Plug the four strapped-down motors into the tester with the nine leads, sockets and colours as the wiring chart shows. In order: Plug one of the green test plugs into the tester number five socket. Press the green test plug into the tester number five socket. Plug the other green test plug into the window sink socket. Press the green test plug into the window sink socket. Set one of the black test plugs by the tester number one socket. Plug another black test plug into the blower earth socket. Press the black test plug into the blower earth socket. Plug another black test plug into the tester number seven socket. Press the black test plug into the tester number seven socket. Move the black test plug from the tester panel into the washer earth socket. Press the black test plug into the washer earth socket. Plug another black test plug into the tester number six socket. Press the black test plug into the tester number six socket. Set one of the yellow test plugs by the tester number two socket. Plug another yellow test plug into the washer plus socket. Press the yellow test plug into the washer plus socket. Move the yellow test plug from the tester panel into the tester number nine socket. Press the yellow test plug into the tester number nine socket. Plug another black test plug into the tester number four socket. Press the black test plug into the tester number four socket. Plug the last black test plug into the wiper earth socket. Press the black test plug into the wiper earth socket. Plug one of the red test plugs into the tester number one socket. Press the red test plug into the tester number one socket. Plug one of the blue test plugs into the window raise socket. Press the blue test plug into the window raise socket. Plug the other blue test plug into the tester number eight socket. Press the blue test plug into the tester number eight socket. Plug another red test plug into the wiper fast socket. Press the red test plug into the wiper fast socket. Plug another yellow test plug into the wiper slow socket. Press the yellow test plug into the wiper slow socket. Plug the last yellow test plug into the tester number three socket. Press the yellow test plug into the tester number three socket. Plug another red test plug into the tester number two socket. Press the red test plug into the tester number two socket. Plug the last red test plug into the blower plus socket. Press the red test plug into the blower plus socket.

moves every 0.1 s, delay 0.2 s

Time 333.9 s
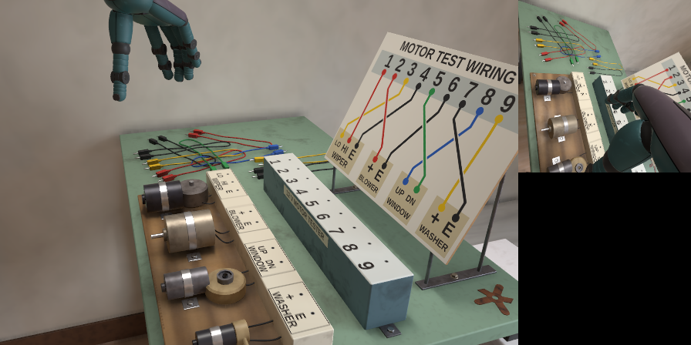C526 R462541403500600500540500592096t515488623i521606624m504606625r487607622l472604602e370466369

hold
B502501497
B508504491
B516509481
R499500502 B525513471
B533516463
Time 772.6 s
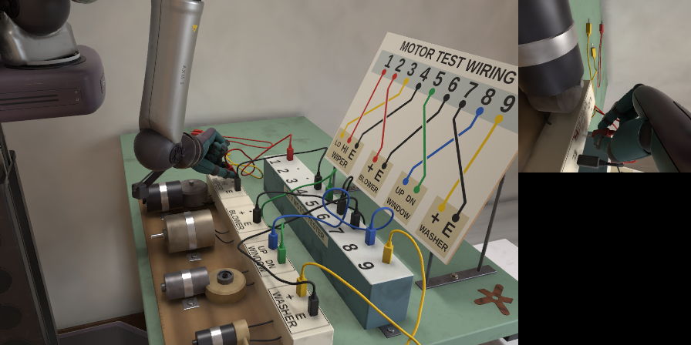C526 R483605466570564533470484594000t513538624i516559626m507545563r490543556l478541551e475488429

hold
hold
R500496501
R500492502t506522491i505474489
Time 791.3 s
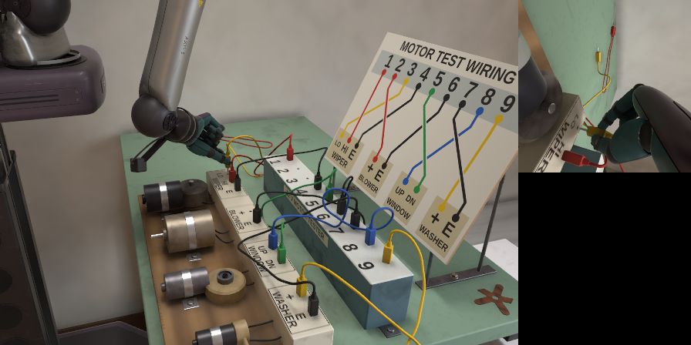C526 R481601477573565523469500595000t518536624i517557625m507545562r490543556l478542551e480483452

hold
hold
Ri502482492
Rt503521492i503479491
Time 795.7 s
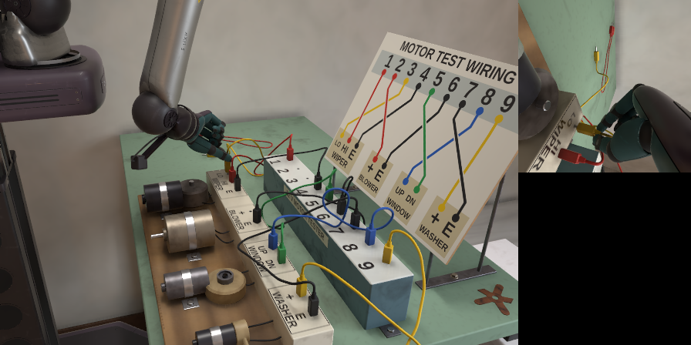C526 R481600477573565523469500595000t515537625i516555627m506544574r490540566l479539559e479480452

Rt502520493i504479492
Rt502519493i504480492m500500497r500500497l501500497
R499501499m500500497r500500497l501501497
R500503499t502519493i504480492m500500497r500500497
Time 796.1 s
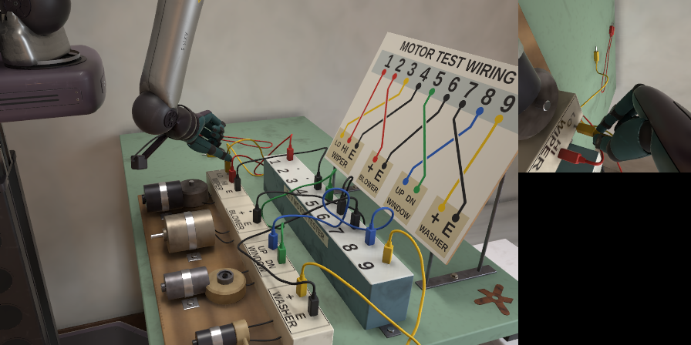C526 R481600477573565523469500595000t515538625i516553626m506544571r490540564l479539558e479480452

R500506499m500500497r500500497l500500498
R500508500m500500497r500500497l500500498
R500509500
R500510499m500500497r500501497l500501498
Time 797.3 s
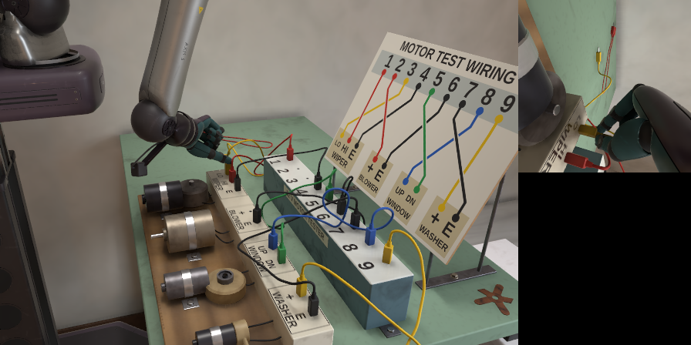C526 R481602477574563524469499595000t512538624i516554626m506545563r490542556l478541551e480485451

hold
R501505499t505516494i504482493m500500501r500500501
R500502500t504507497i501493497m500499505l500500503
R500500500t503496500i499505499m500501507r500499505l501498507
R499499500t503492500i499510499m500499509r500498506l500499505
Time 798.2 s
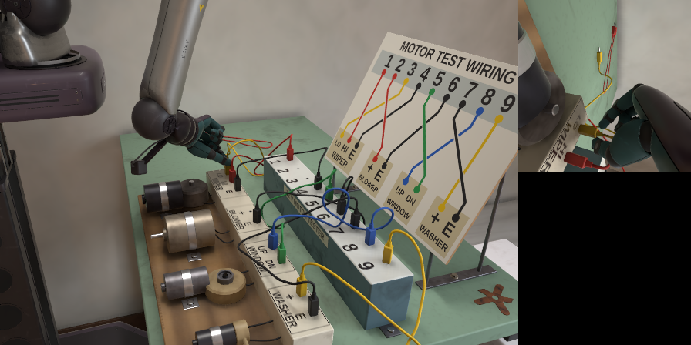C526 R481602477573564523469500595009t515530624i515564625m506544574r490541562l478540557e480483452

R491483498i500499500r500500502l501500501
R486470498500500501500r500500502
R486468506498501508500i500499500
R492476518496503515500r500499501l500499501
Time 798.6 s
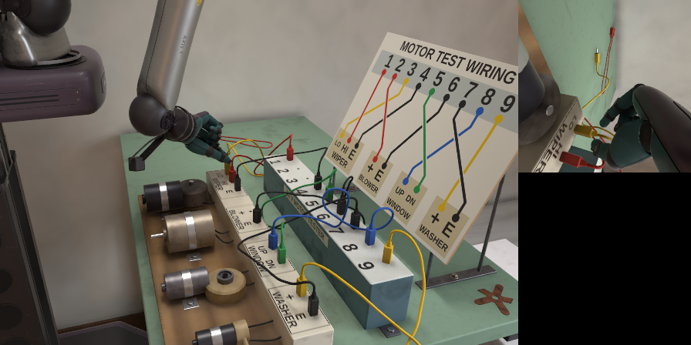C526 R479597477573564523469500595009t515530624i515564625m506544574r490541565l479540559e477479452

R498488528494504520500r500499501
R501496533494505522500
R501501534494504523500
R502504533494505523500
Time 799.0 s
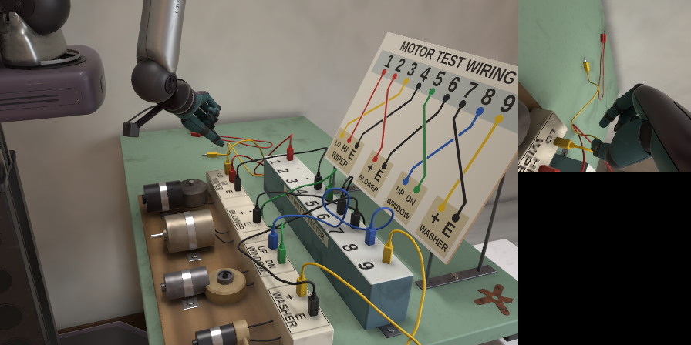C526 R477592484559579517473500596009t515530624i515564625m506543574r490540566l479539560e468464464

R502505533494504524500
R503506532494505524500
R503507532495505524500
R503508532495505524500
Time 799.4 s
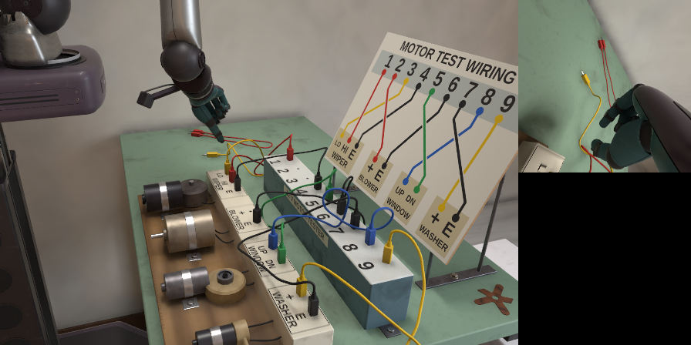C526 R477595495536593508478500597009t515530624i515564625m506543574r490540566l479539560e462458474

R503509531496505524500
R503510531496505524500
R503511531496505524500
R503512531497505524500
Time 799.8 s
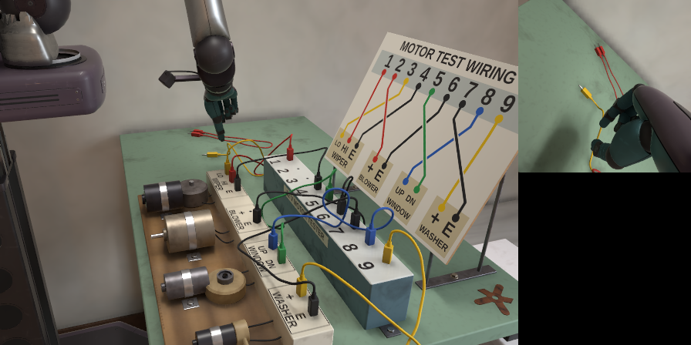C526 R477598506508600502483500599009t515530624i515564625m506543574r490540566l479539560e462461482

R503513530497505524500
R503514529497505524500
R503516528497504524500
R503518527498504524500
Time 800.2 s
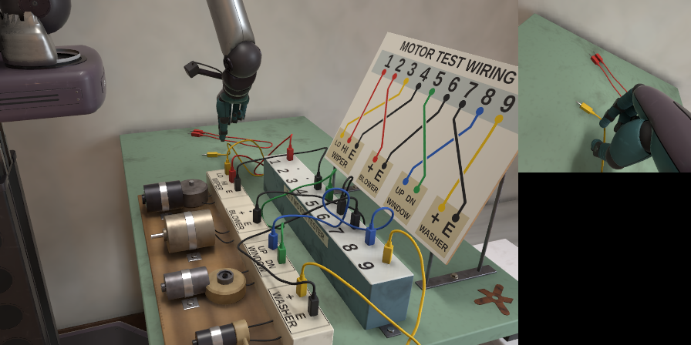C526 R477602517480598498488500599009t515530624i515564625m506543574r490540566l479539560e466469491

R503521525498505524500
R503523523499505524500
R503526518499505524500
R502527513500505523500
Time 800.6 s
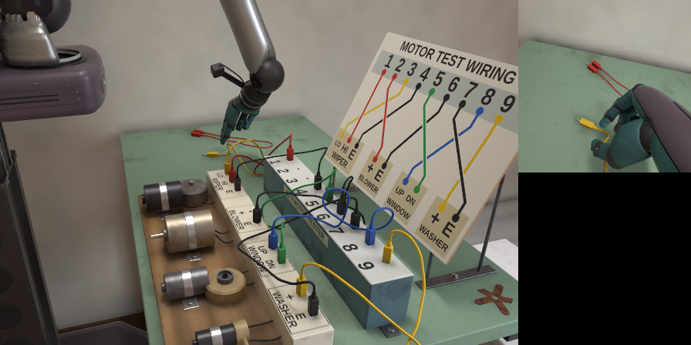C526 R477609526453588497493500600009t515530624i515564625m506543574r490540566l479539560e472484498

R501520507500503516500
hold
hold
R499500499
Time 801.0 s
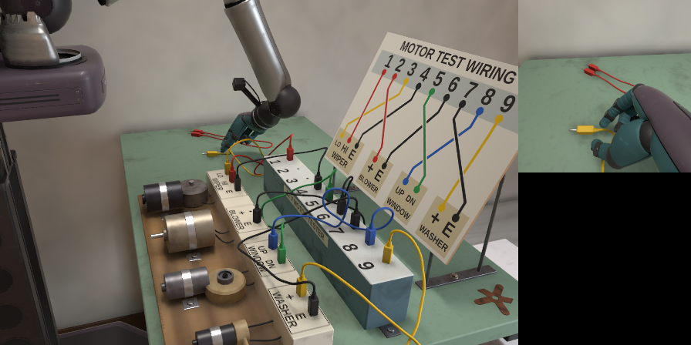C526 R477616530436576498497500600009t515530624i515564625m506543574r490540566l479539560e477499500

hold
hold
R496500502500494500500t500498500i500502500
R492500504500488500500
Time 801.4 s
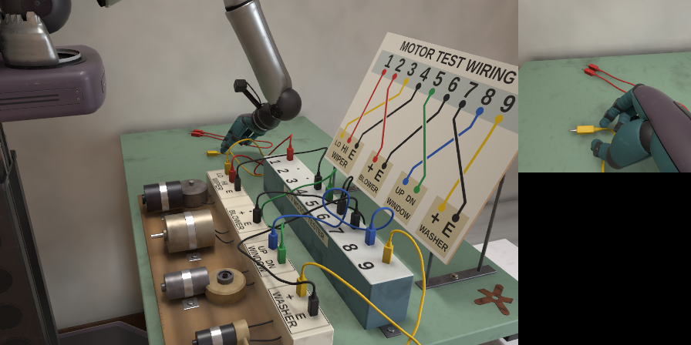C526 R477616530435576498497500600009t515530624i515564625m506543574r490540566l479539560e477499500

R488500506500483500500i500502500
R487502506500482499500
R487504506500482500500
R489507505500483500500
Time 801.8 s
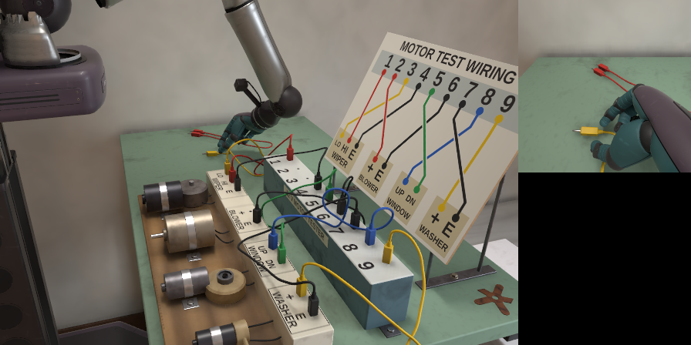C526 R474616531437576488481500598012t515528624i515566625m506544574r490540566l479539560e475501504

R490509503500488500500
R492510502
R495508500
hold
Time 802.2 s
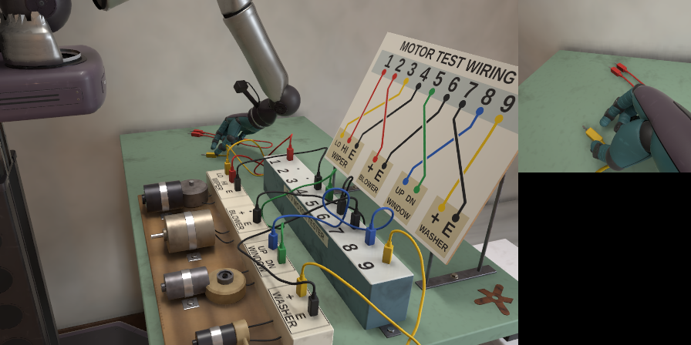C526 R471619532439576478466500594012t515528624i515566625m506544574r490540566l479539560e473505509

hold
hold
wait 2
R499500497500506500500
R498500496500512500500
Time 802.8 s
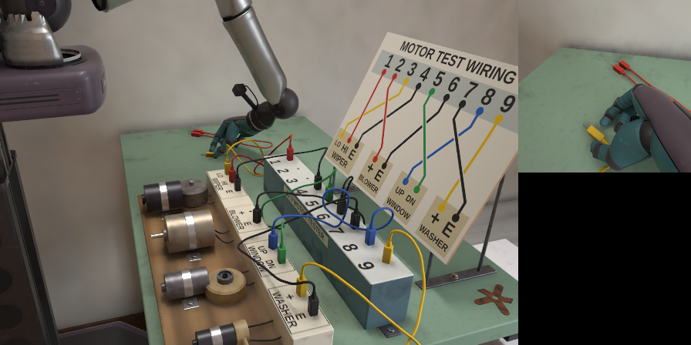C526 R470621532440577478466500594012t515528624i515566625m506544574r490540566l479539560e473506509

R498501495501516500500
R499502495501516500500e509494482
R500504496500514500500
R499505497500510500500
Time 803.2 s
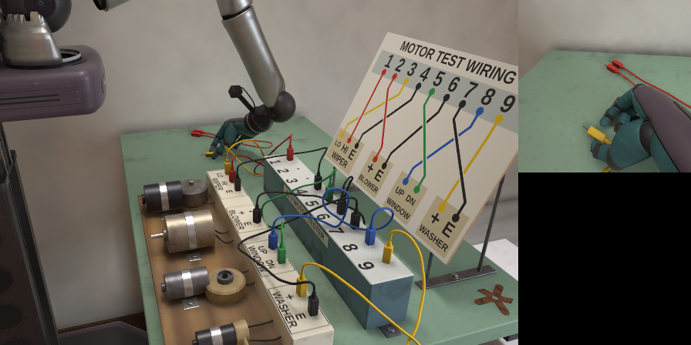C526 R470621532437576488481500598012t515528624i515566625m506544574r490540566l479539560e475504506

R498505498500506499500
Rt498498501
hold
R499505498500500500500t497498501i498502501
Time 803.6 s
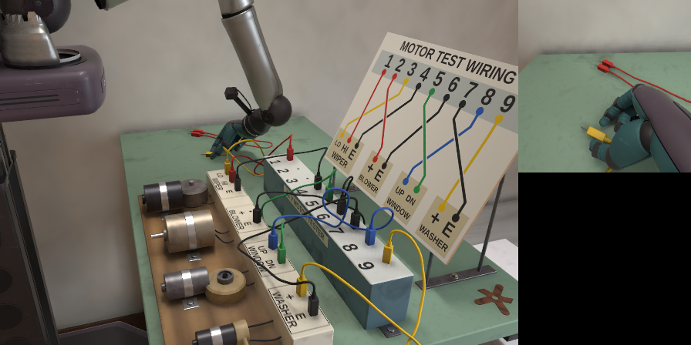C526 R470621532436577494490500599011t517528624i516565625m506544574r490540566l479539560e477503503

Rt496498501
hold
Rt495497500
R498505498t497505500i499496500
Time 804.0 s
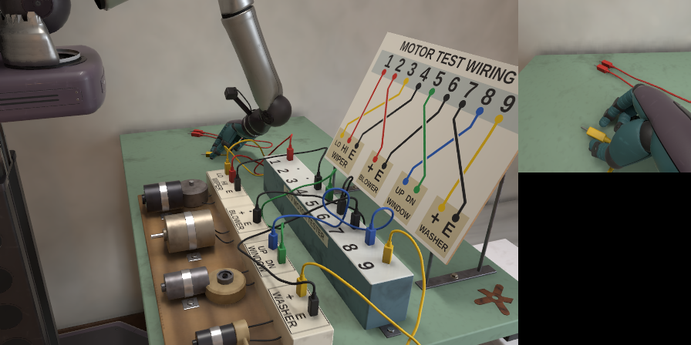C526 R470621532436576494490499599010t517529625i516565625m506543574r490540566l479539560e477503503

hold
Ri500495500
Rt498508499i500494500
Ri500493500
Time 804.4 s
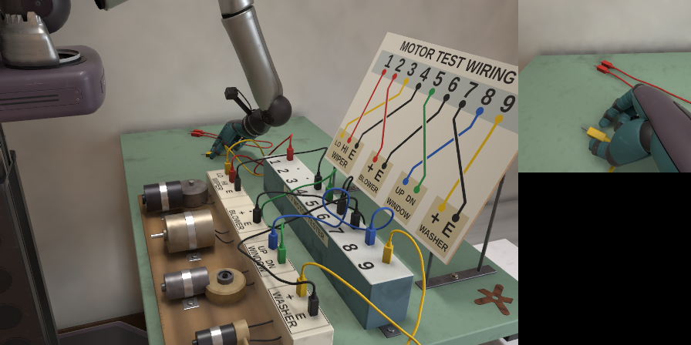C526 R470621532436576494490499599008t518531625i516563626m506543574r490540566l479539560e477503503

Rt498510497i501490497
Rt501525490i504474489m500500498r500500498l501501498
Rt503535483i507464480m500500497r500500497
Rt503534483i507464481m500500497l501500497
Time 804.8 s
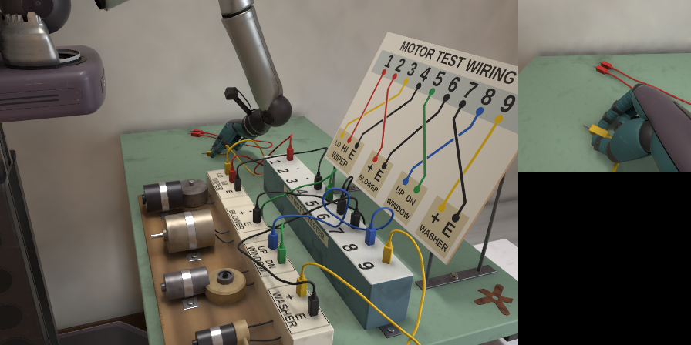C526 R470621532436576495490499599000t517537624i516559626m506544574r490540566l479539559e477503502

Rt504535481i508463479m500500497r500500497l501500497
Rt503533482i507464480m500500497r500500497
Rt503531484i507466482m500500497r500500497l500500498
Rt503528486i506468484m500500497r500500497l500500498
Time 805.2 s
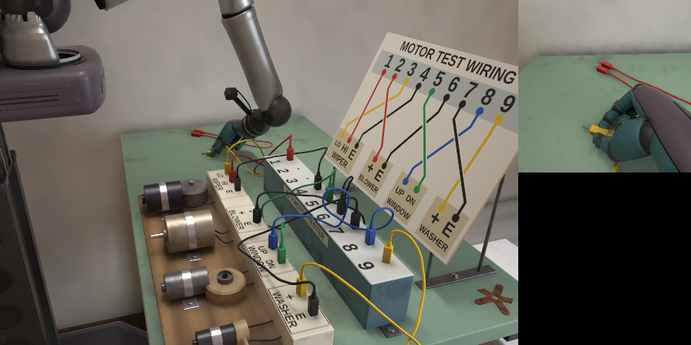C526 R470621532436576495490499599000t516539624i516559626m506544570r490540562l479539556e477503502

Rt502526488i505470486m500500497l500500498
R499502496t502524489i505472487m500500497r500501497l500501498
R500487494499500496500t501523490i504473488m500500497l500501498
R501468492499500492500t501522491i504474489m500500497
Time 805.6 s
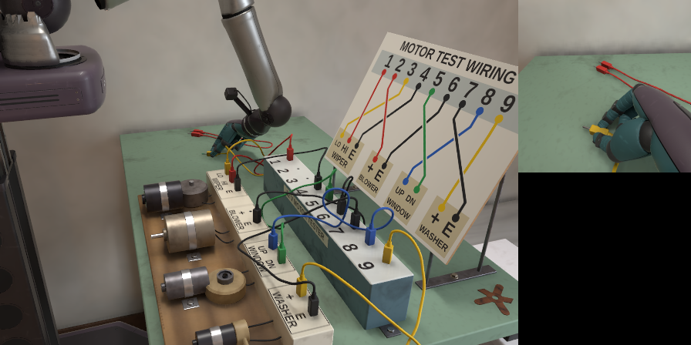C526 R470621532436576495490499599000t516539624i516560626m506544566r490540559l479540553e477503502

R505448490501499486500t501518493i504478491m500501498r499501499l500501499
R508439485502499481500t502519492i503477490m500501498l500501499
R513438480502499477500r500501499
R516440475502499476500t505518493i498479491r500501499l500501499
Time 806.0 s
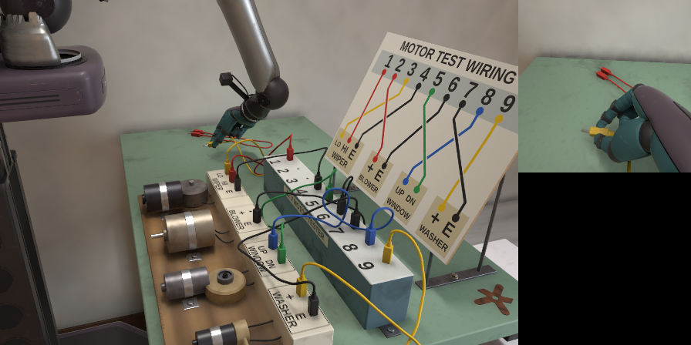C526 R472608529447585495490500599000t512539623i521558626m506545563r490541557l478541552e471485501

R519443470502499476500t506519492i500478490
R521448465502499476500t507521492i503477490r500502499e465444468
R522455458503500476500t506521492i502477490e468453465
R523462453503500476500t507522491i497478490e472462465
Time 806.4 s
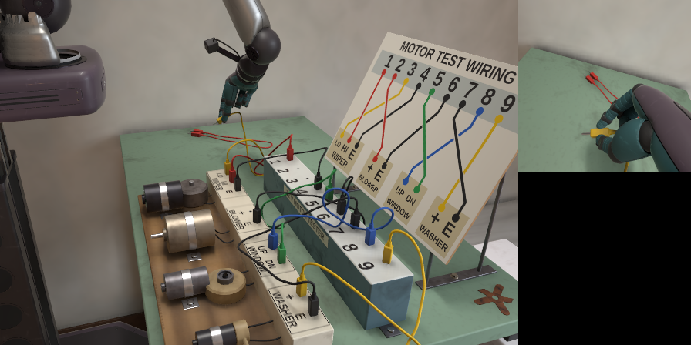C526 R479589520473596497489500599000t510539623i523557626m506545562r490542556l478542551e459462492

R524471448503499476500t509522491
R524477444502499475500t508521492i504479491
R524484442502499475500t507517494i501483493
R524489440502500475500t507514496i501486495
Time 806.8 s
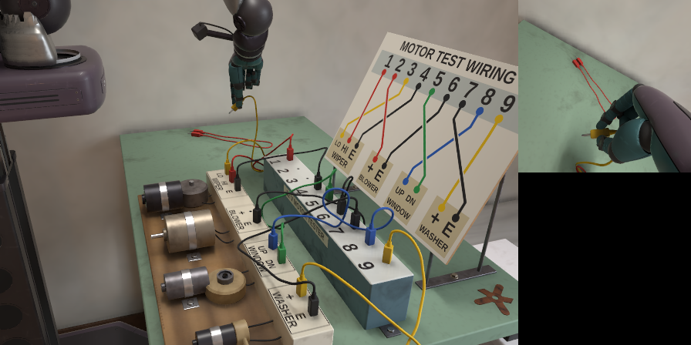C526 R489578504502600501488499599000t510538623i518557626m506545562r490543556l478542551e451451480

R524494440502500476500t506512497i502488496
R525497439502499476500t504508498i500492497
R526501440503499475500t503508498m500500501
R526505440503499475500t503507498i501493498r500499501l501499501
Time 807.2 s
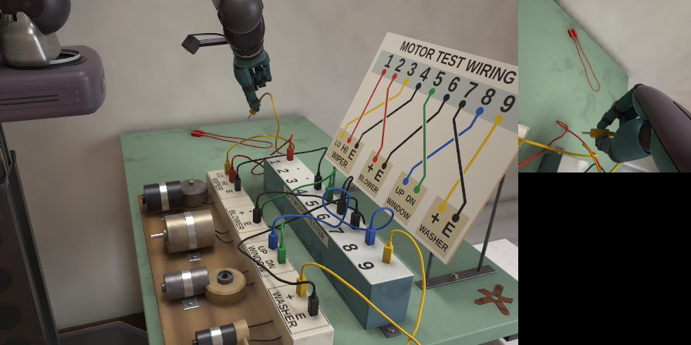C526 R499575484530595504488500599000t512537624i516558626m506545562r490543556l478542551e450448470

R527511442503500475500t502508498m500500502
R528517443502500475500r500499502
R526526448502500475500t501508497i501491497l500500501
R522534455502500475500
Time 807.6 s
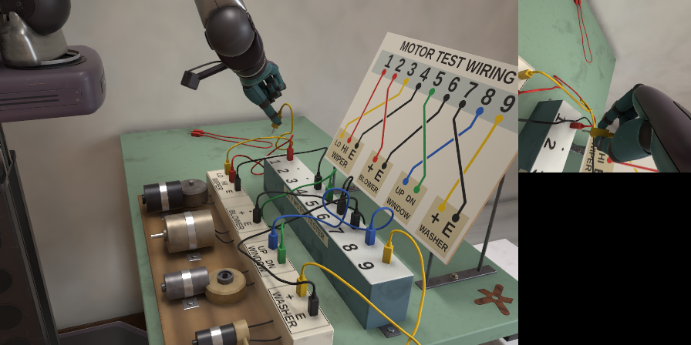C526 R510577464556582508487499599000t512537624i516559626m507545564r490542557l479541552e458454457

R516541470503500477500t501507498i501492498
R511542486502500480500t501509497i501491497m500499501
R512531499501500486500t502513496i502487496
R515517505500500492500t502511497i502489496m500500499r499501499l500500499
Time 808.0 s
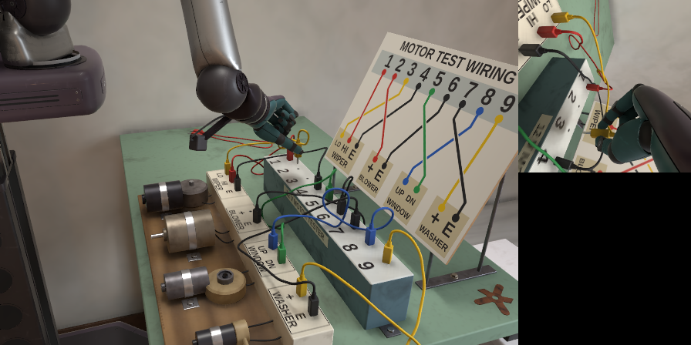C526 R517590452576564511487499599000t511537624i516559626m507545564r490542558l478541552e470470442

R513505505
R507501503t502510497r500501498
Ri501491497r500500499
Rm500500499
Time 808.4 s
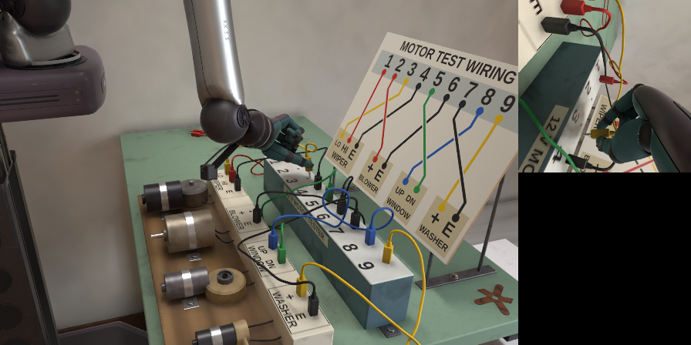C526 R522594454580559511487500599000t510537624i517558626m507545564r490543557l478541551e473476441

Rl500501500
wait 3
R498499501
hold
hold
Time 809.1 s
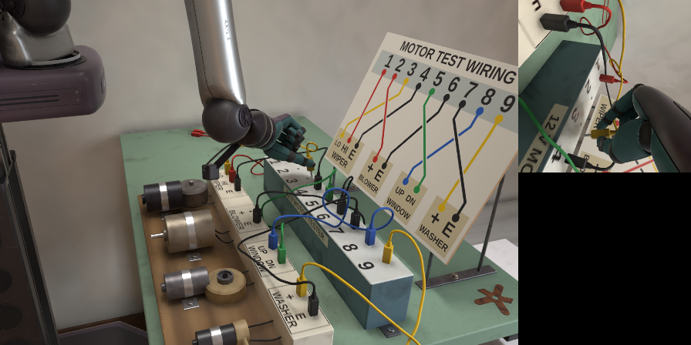C526 R522594454580559511487500599000t509537624i517558626m507545563r490543556l478542551e473476441

hold
hold
R499499500506500503500
R500498500512500506500
R500498499516500509500
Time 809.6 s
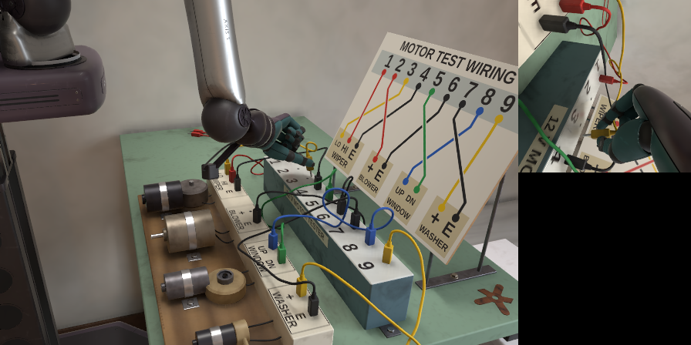C526 R522594454580560512487499599000t509537624i517558626m507545563r490543556l478542551e473476441

R500498499517499510500
R499499499517499510500
R499500500516500509500
R499500500512500507500
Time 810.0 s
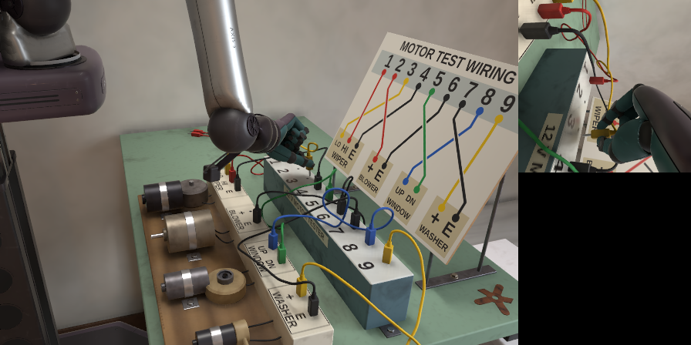C526 R522593454572565524488478597000t509537624i517558626m507545563r490543556l478542551e474480436

hold
hold
hold
hold
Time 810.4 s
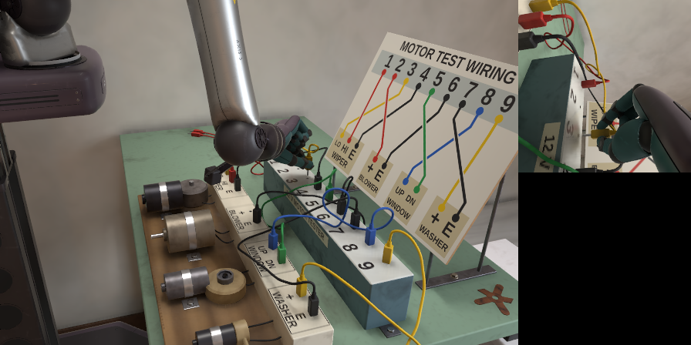C526 R522594455568566531489468594000t509537624i517558626m507545563r490543556l478542551e475483434

hold
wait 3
R499500500
R499502500
R499503500
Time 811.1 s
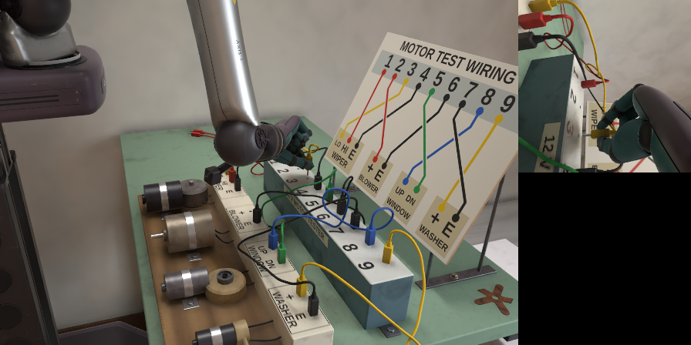C526 R522594455568566531489468594000t509537624i517558626m507545563r490543556l478542551e475483434

R499504500
R499504500
R499505500
R499504500
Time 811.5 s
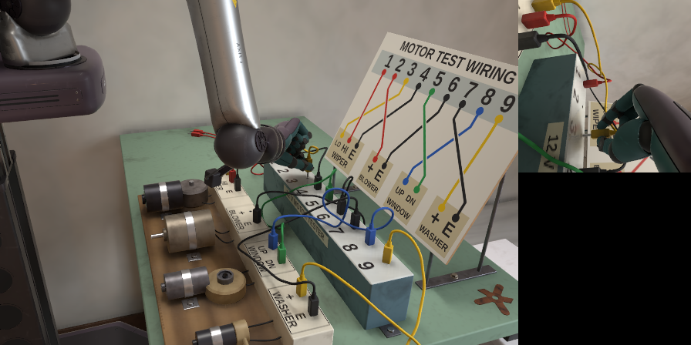C526 R522595454568566531489468594000t509537624i517558626m507545563r490543556l478542551e475484433

hold
hold
hold
hold
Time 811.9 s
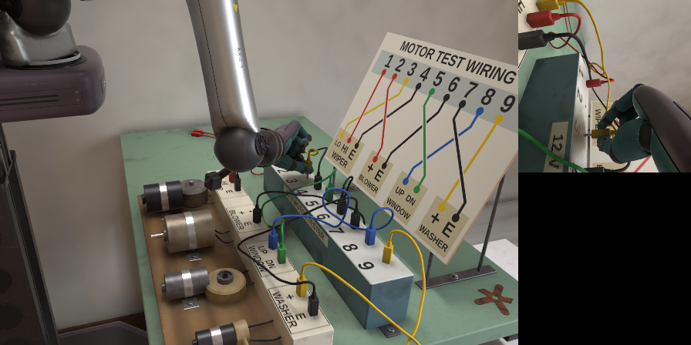C526 R522596454568566531489468594000t509538624i517558626m507545563r490543556l478542551e476485433

R499499499t504512496i501488496
R499500499t505515495i502486495
R499501498t505517495i502483494
Rt504510497i501489496
R499502499t504510497
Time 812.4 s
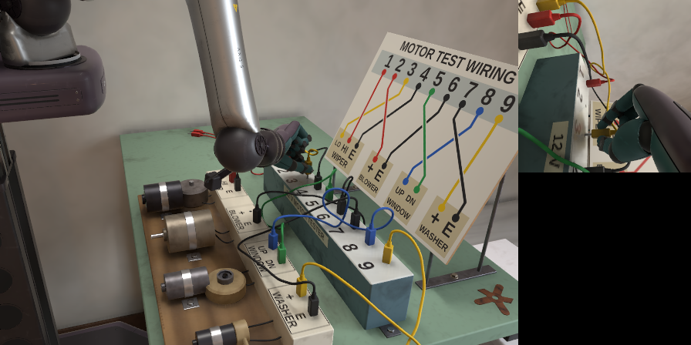C526 R522596454568566531489468594000t509539623i517559626m507545563r490543556l478542551e476485433

R499502500t504512496i501485495
R499503500t504514495i502483494
R499504500t505516494i503481493
R499504500t506518493i504479491
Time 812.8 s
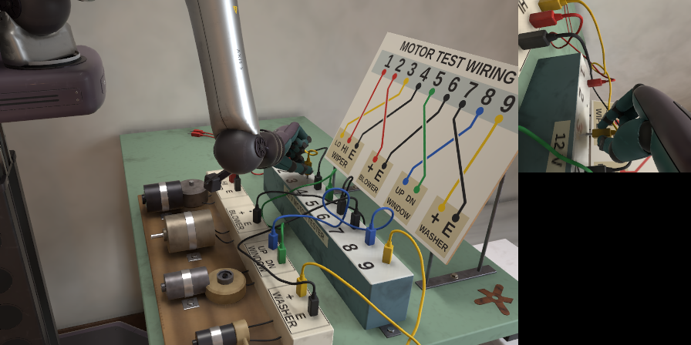C526 R521597454568566531489468594000t508539623i516559626m507545563r490543556l478542551e476486433

Rt506520492i504477490
hold
hold
Ri501478491
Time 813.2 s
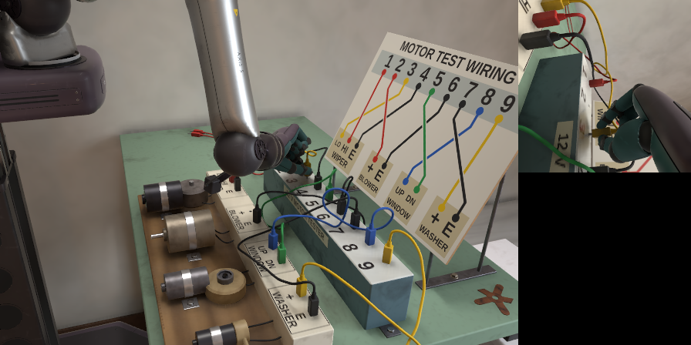C526 R521597454568566531489467594000t508540623i519558626m507545563r490543556l478542551e476486433

hold
hold
R500500499
Rt504510497i502488496
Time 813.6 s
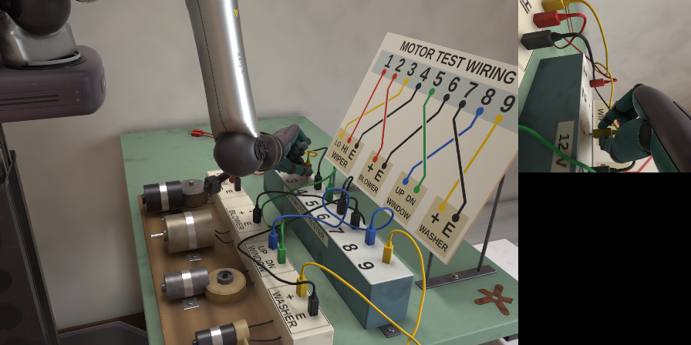C526 R521598454568566531489467594000t507540623i516559626m507545563r490543556l478542551e476487432

R500500500t499500500i500499500
R499500500t500498500i500502500
Rt500496500i499504500
R500495501
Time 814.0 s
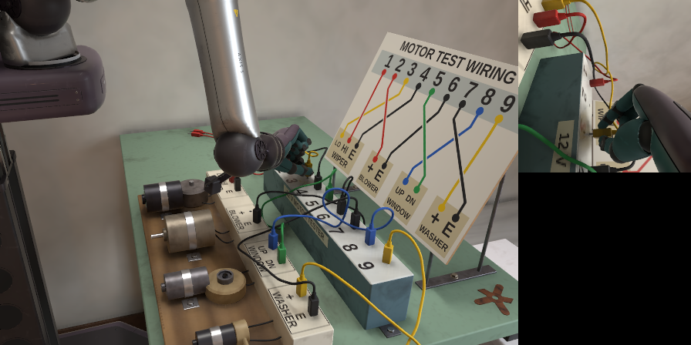C526 R521598454568566531489468594000t506538623i515561626m507545563r490543556l478542551e476487433

R502488502
R503482503
R503482503t503498501i500499500m500500502r500498502l500499501
R502486502t505497501i500499499m500499507r500499504l501498505
